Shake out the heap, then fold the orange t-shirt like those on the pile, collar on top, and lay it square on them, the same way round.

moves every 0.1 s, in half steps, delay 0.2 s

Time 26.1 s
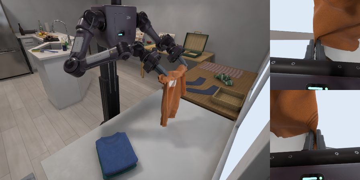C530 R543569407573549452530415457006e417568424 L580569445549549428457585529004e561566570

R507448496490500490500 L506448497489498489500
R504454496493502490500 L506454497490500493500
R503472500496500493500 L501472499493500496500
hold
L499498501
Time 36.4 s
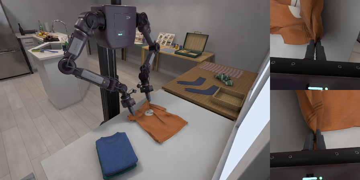C530 R501664437540588475562454436006e401572437 L533664482526588461435546561004e546574578

hold
R499498501
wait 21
R499500501500500500540 L499500501500500500540
R499500501500500500540 L499500501500500500540
R499498501500500500540 L499498501500500500540
R499498501500500500540 L499498501500500500540
R499498501500500500540 L500498503500500500533
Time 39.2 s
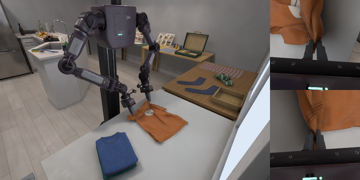C530 R501664437540588475562454436007e401572437 L533664482526588461435546561015e546574578

R499498501500500500532
L499500501
R499500501
hold
hold
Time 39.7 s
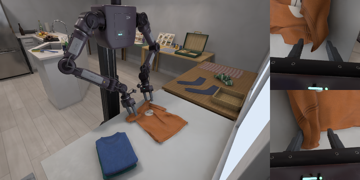C530 R501664437540588475562454436060e401572437 L534664482526588461435546561056e546574579

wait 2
R489472508500500500486 L496472513500500500491
R479446512e473472481 L490446524499498501500
R479440507500504497500 L494440523497494503500
R487442498503512494500 L501444516496488504500
R494444489507520493500 L513444504491480506500
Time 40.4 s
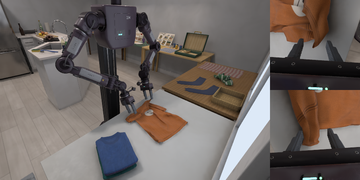C530 R498658438540589476562455436060e397569435 L533658484526588461434546560056e548572582

R499444482509526492500 L523444497490476507500
R503444472509528489500 L531444492490472510500
R506446469510528487500 L536444485489470511500
R510450468511530489500 L538448479487470510500
R515456466511532489500 L541456476487468510500
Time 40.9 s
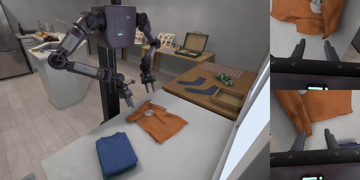C530 R497643434541587473544455423046e391563433 L537642485528587460421545543047e549567589

R517466466510532487500 L543468472487466510500
R522476468510534487500 L541476468487468510500
R526488469511534489500 L540486464489470511500
R527496471511534489500 L539496465490472513500
R529498472511534489500 L539500465489472511500
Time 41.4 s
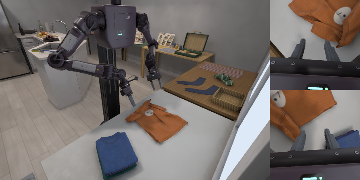C530 R502632424543585469513461409046e390565437 L549632477532585458409539511047e543571589

R530500471511534489500 L539502462489472511500
R531502469511534489500 L542502459490472513500
R534504469511532489500 L544502457490472513500
R534506469511532489500 L544504457489474511500
R534508469511532489500 L544508457490474510500
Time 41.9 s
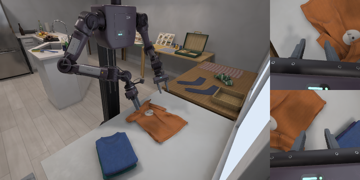C530 R510632415541585465478472407046e399575444 L560632466533585459406527481047e532581579

R536510468510532490500 L546510455491474511500
R536512468510530490500 L546512455490476510500
R537514469509530489500 L543516455490478510500
R537516469507528490500 L544516457490478510500
R536518471509526492500 L542518459491478508500
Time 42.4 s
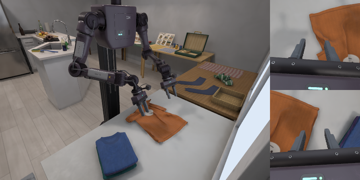C530 R519635407538585463451484414046e412582448 L572634454533585459410515458047e529586562

R533520474509524492500 L540520461494478508500
R531522475507524493500 L537522461494482508500
R529520478507520493500 L533520465493484507500
R517510489504512496500 L519510482
R504502499 L503500497
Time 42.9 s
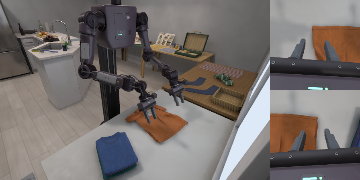C530 R530641397535585460428497431046e426584448 L585641441534585460421503438047e530585545

hold
hold
hold
hold
L501500499
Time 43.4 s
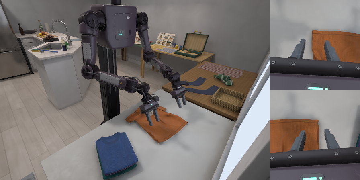C530 R533643396534585460424500435046e429584449 L588643438534585460424500435047e530585542

L503498500
R499498501
hold
hold
L499500501
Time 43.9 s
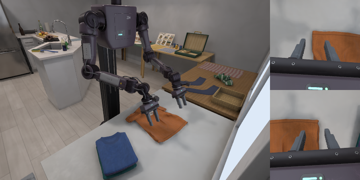C530 R533643396534585460424500435046e429584449 L588643438534585460424500435047e530585542

R499504501 L499504501e509502497
R499516501e503516494 L499516501e509516497
R500532503e503532494 L500532503e504532496
R499542501e504540499 L499542501e501540496
R500542500e504542499 L499542501e500540494
R499536501e504540499 L499536501e501540496
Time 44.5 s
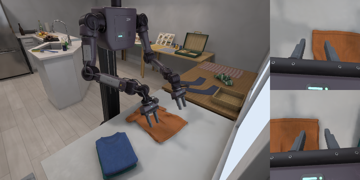C530 R533647396534585460424500435046e429588448 L588647438534585460424500435047e531588542

R499522501e503530500 L500524503e501530496
Le501512496
L497498503
hold
hold
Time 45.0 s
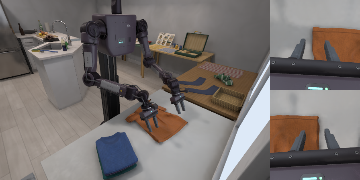C530 R533655395534585460424500435046e429597448 L588655438534585460424500435047e531597542

hold
R504506496499500499500 L503506494
R509512489 L506512489499498501500
R512516483 L509516486
R513518482 L509520486
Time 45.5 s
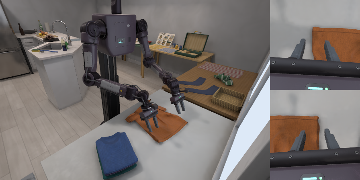C530 R533656395534585460424500435046e430597448 L588655438534585460424500435047e531597541

R511522486 L507522487
R510522487 L507524487
R509524489 L507524490
R509524492 L507524493
R506526494 L506526494
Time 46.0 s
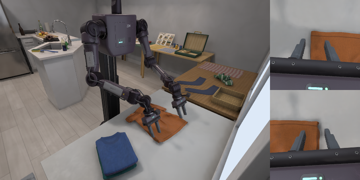C530 R537662390534585460424500435046e435596446 L591662433534585460424499435047e533595535

R503524494 L504526496
R503524497 L501524499
R503520500 L500518500
R500510500 L500510500
L500502503
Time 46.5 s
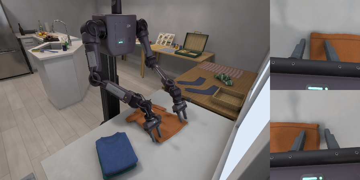C530 R539670388535585460424500435046e441595446 L593670431534585460424499435047e535592530

hold
hold
R499502501500500500497 L499502504501500499497
hold
hold
hold
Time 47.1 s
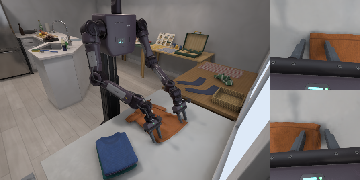C530 R539671388535584460424501435046e441595446 L593671431534585459424499435047e535592529

hold
R496502501499500501497 L499502504500500500497
hold
R496502501499500501497 L500502503501498501497
hold
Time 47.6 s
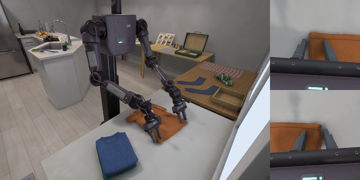C530 R539671388535584460424501435041e441595446 L593671431534585459424499435041e535592529

R496502501501500501497 L500502506501500499497
hold
R497502500500500500497 L501502504500500500497
hold
R496502501499500501497 L499502504501500499497
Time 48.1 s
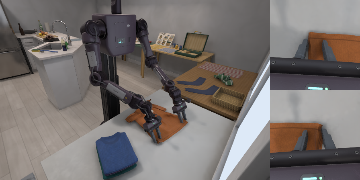C530 R539671388535584460424501435035e441595446 L593671431535585459424499434035e535592529

hold
R496502501500500503497 L500502506503500500497
hold
R497502500500500500497 L500502503500500500497
hold
